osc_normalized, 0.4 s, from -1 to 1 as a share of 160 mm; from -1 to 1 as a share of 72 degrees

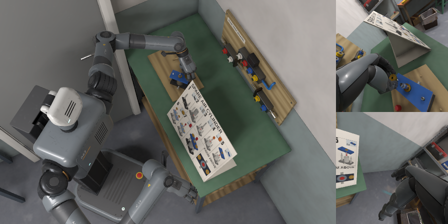R 505 1 296, 0 0 -100, 100 0 0, 96, tips 17 -13 122, 29 106 124, 6 107 125, -18 107 121. L 277 599 124, 0 1 -100, -86 51 0, 17, tips 17 -32 123, 25 -65 124, 6 -65 124, -14 -43 56. Camera 621 -265 1745, -20 35 -91, 91 41 -4

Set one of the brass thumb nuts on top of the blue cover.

[0.000, 0.000, 0.000, 0.000, 0.000, 0.000, -1.00, 0.000, 0.000, 0.000, 0.000, 0.000, 0.000, 0.000, 0.000, 0.000, 0.000, 0.000, 0.000, -0.001, -0.001, -0.074, 0.000, 0.000, 0.000, 0.96, 0.000, 0.000, 0.000, 0.000, 0.000, 0.000, 0.000, 0.000, 0.000, 0.000, 0.000, 0.000]
